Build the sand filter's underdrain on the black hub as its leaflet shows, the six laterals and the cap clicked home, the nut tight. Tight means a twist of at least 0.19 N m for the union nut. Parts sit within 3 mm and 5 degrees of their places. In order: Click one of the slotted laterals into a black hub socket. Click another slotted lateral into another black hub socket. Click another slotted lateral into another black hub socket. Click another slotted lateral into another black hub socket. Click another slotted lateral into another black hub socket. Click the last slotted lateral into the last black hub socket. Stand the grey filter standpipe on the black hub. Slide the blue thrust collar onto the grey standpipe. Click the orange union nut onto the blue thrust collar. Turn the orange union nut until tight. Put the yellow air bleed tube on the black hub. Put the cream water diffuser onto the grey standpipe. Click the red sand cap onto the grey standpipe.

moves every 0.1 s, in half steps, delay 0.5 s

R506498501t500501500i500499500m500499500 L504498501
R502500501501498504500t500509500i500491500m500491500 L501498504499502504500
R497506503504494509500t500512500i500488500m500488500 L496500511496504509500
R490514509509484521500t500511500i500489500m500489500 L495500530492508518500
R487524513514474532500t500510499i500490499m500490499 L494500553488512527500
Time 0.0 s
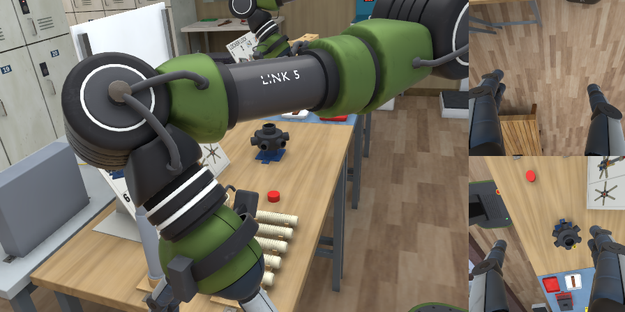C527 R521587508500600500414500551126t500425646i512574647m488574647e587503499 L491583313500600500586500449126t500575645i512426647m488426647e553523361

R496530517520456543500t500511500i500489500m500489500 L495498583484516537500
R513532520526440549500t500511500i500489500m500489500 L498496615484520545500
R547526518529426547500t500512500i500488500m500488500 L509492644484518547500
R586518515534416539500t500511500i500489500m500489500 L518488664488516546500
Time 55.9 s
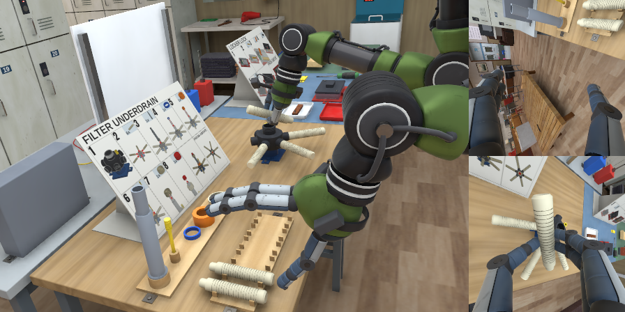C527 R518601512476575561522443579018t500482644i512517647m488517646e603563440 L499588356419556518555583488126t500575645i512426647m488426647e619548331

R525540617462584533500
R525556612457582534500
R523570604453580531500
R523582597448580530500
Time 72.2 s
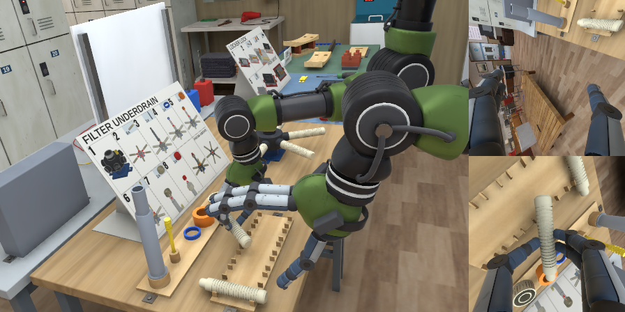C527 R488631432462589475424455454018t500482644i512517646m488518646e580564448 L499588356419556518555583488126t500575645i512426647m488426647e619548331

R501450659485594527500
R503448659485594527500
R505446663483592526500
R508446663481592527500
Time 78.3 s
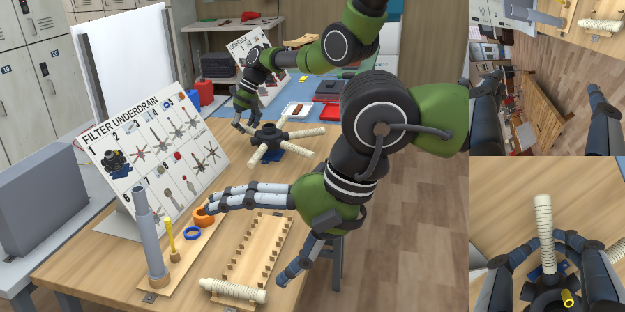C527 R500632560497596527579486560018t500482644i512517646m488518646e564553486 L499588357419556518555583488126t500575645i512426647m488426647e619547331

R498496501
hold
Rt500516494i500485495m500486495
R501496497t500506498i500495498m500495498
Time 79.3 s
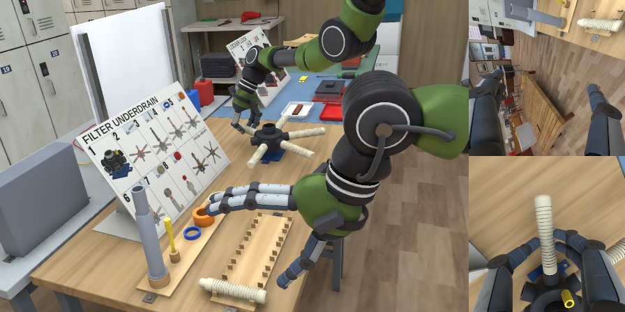C527 R500633560498596526579486560019t500482644i512518647m488519646e563551488 L499588356419556518555583488126t500575645i512426647m488426647e619548331

R502498499t500498501m500501500
hold
Rt500498501
hold
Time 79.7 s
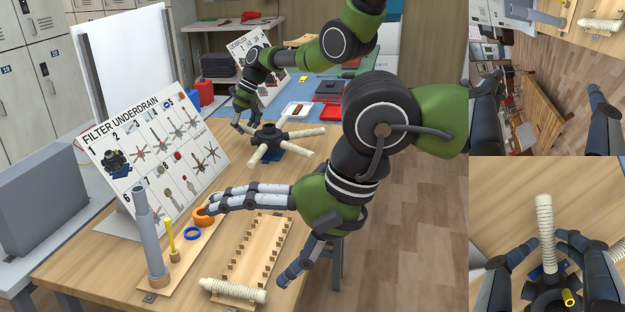C527 R500632559497596526579486560026t500479644i512521647m488522647e563552488 L499588356419556518555583488126t500575645i512426647m488426647e619548331

Rt500499500
R501494497t500499500
R502488496
R502476492
R501460486500498500500
R496454468499494503500
R484458444499486505500
R472474415498478508500
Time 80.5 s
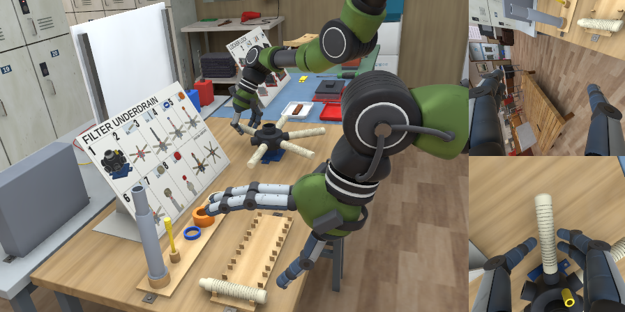C527 R500632559497596526579486560031t500475646i512524647m488523647e563552488 L499588356419556518555583488126t500575645i512426647m488426647e619548331

R461496384496470509500
R452512364496464509500
R449520354494460510500
R447524351493460508500
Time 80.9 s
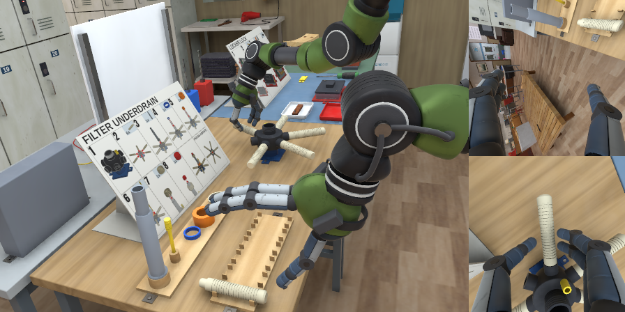C527 R499628557497596526578486560031t500475646i512524647m488523647e565553485 L499588356419556518555583488126t500575645i512426647m488426647e619548331

R446526353491460508500
R451530369491462508500
R456534399491468508500
R468536431493478504500
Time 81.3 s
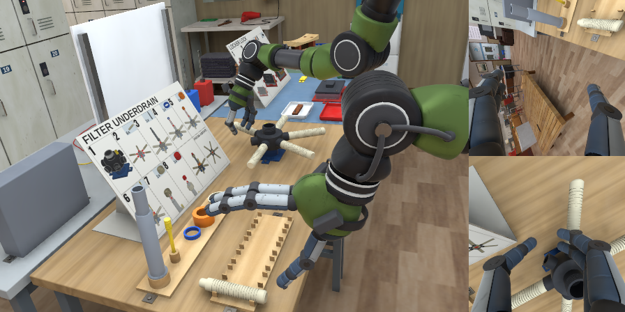C527 R494626542489596524569490571031t500475646i512524647m488524647e568557476 L499588356419556518555583488126t500575645i512426647m488426647e619548331

R477532465495488503500
R487522485
hold
R499504498
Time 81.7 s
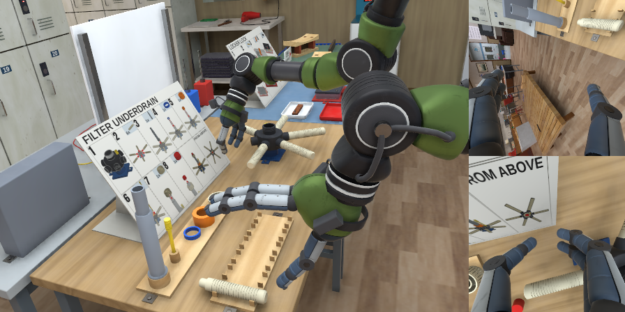C527 R484630518480597517552496585031t500475646i512524647m488524647e569560468 L499588356419556518555583488126t500575645i512426647m488426647e619548330

R502500499
hold
hold
hold
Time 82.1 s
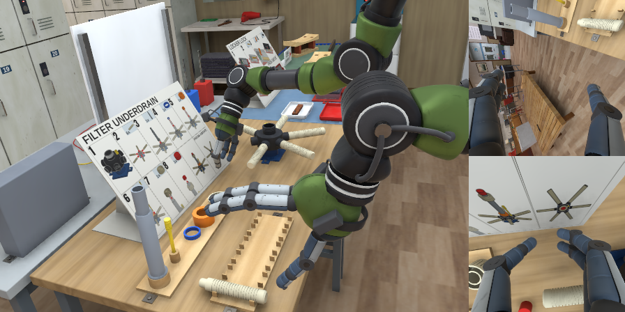C527 R480635510477597512544500590031t500475646i512524647m488524647e566559468 L499588356419556518555583488126t500575645i512426647m488426647e619548331

hold
R501498502
hold
hold
R502500499
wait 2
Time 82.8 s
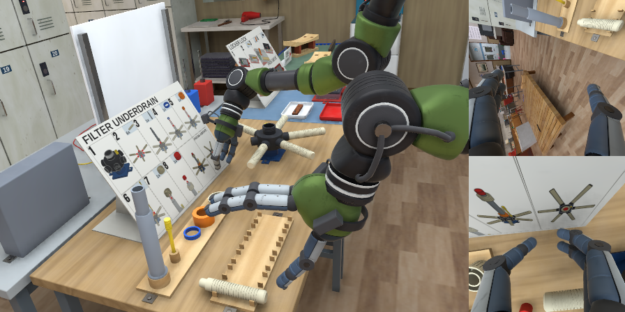C527 R479636510477597511544500590031t500475646i512524647m488524647e566559469 L499588356419556518555583488126t500575645i512426647m488426647e619548331

hold
R498498501
R493498504
R483498507
R476498511
R470498512
R467496514
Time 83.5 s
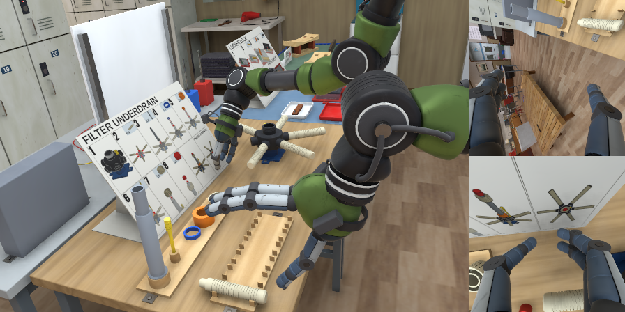C527 R479636510477597511544500590031t500475646i512524647m488524647e566559469 L499588356419556518555583488126t500575645i512426647m488426647e619548331

R465498515
R464498518
R466498517
R469498515
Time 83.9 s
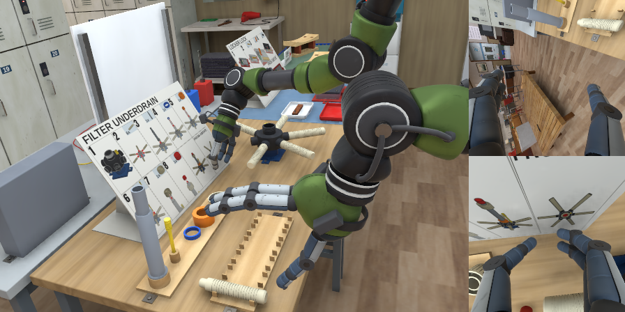C527 R477636511477597511544500590031t500475646i512524647m488524647e564558470 L499588356419556518555583488126t500575645i512426647m488426647e619548331

R475498512
R482496508
R490498503
hold
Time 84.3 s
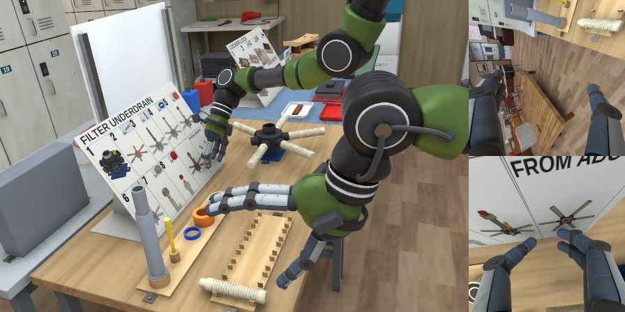C527 R472636514477597511544500590032t500475646i512524647m488524647e558555474 L499588356419556518555583488126t500575645i512426647m488426647e619548331

hold
hold
hold
R507494496
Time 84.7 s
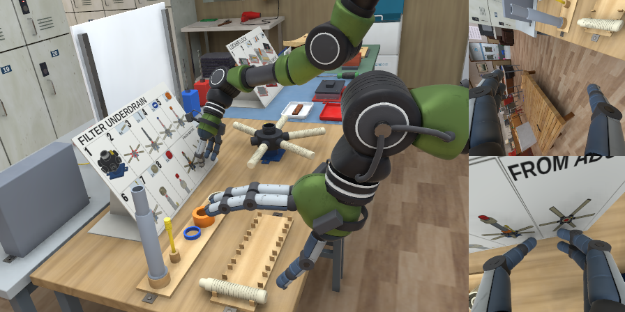C527 R467636516477597511544500590032t500475646i512524647m488524647e553551478 L499588356419556518555583488126t500575645i512426647m488426647e619548331

R516488491500498500500
R527480478505492501500
R535474464512484505500
R536474442525466507500
R532478427534450508500
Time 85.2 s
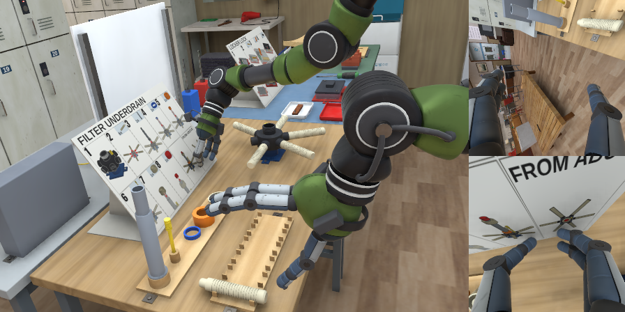C527 R466636516477597511544500590032t500475646i512524647m488524647e552551478 L499588356419556518555583488126t500575645i512426647m488426647e619548331

R525484410540434509500
R519488397544426509500
R519490388543420507500
R519490381542416506500
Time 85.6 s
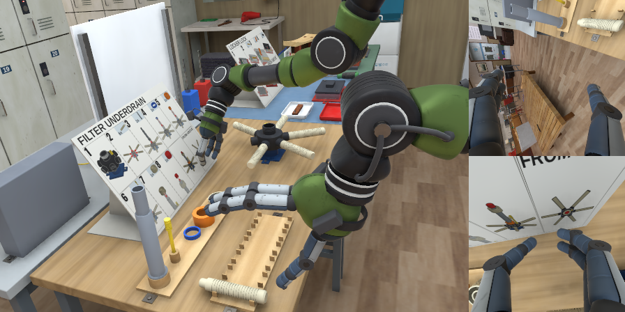C527 R469634514476596513541498591032t500475646i512524647m488524647e557554474 L499588356419556518555583488126t500575645i512426647m488426647e619548331

R520490373540414505500
R521490368537412504500
R522492365535412501500
R522494365532412500500
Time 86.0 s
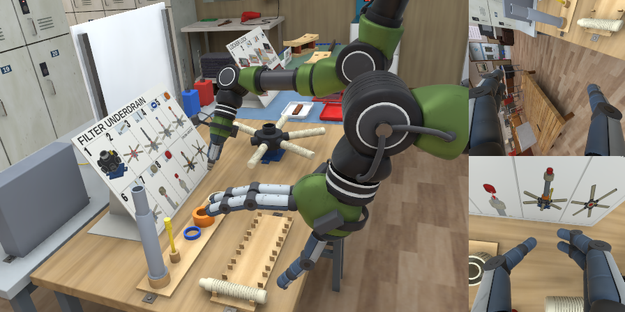C527 R473631501465591523511480597032t500475646i512524647m488524647e568560463 L499588356419556518555583488126t500575645i512426647m488426647e619548331

R521496364531410498500
R519496365529410498500
R518498363529410498500
R518498363528410496500
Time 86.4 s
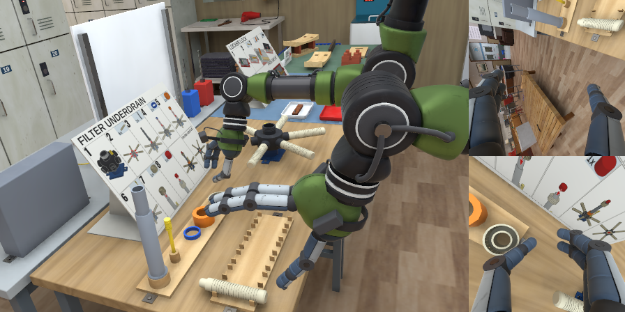C527 R476629482451584523468458585032t500475646i512524647m488524647e578563454 L499588356419556518555583488126t500575645i512426647m488426647e619548331

R518500363529408495500
R518500363528408493500
R518502366527410491500
R518504366526410490500
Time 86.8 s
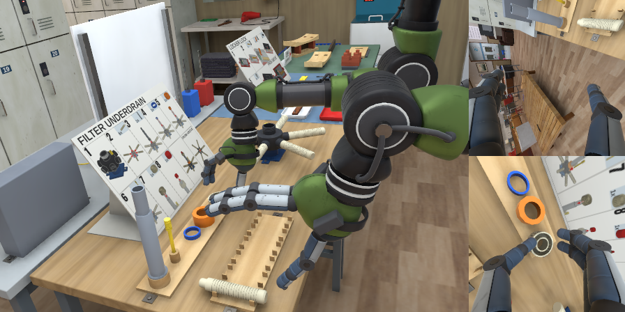C527 R479628460443581512433445551032t500475646i512524647m488524647e584564450 L499588356419556518555583488126t500575645i512426647m488426647e619548331

R517504368528410489500
R515506369529410486500
R514506375531412482500
R512506380534416478500
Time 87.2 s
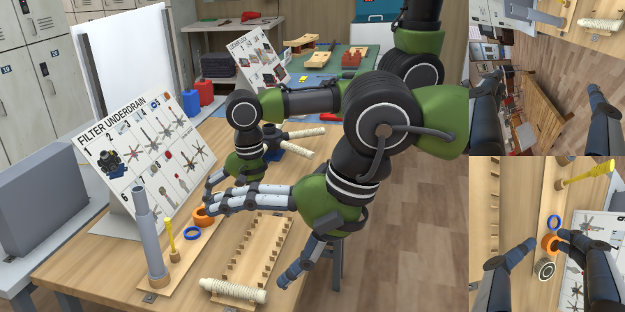C527 R481628437443582496418443503032t500475646i512524647m488524647e584564449 L499588356419556518555583488126t500575645i512426647m488426647e619548331

R513506389534420476500
R511506402534428474500
R507504424527444475500
R505502449521460481500
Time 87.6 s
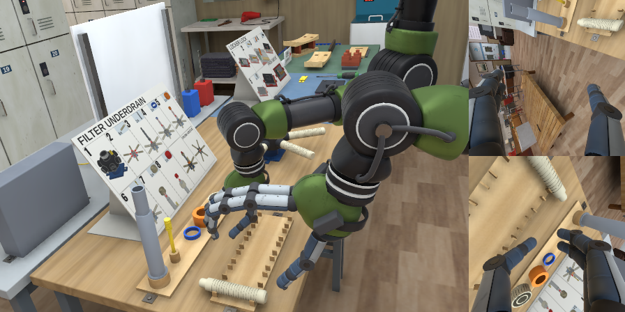C527 R484629415454587483426451454032t500475646i512524647m488524647e578563445 L499588356419556518555583488126t500575645i512426647m488426647e619548330

R504500470514476488500
R504500486
hold
hold
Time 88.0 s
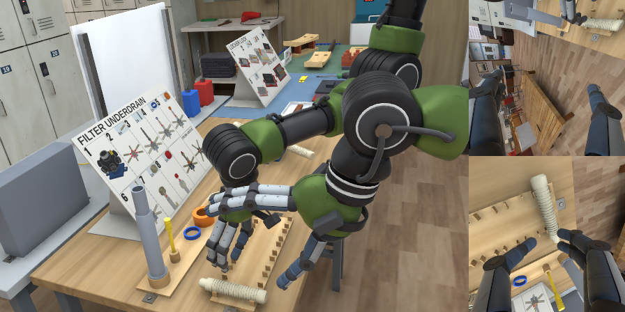C527 R486631397473595483450472418032t500475646i512524647m488524647e566560435 L499588356419556518555583488126t500575645i512426647m488426647e619548330

hold
hold
hold
hold
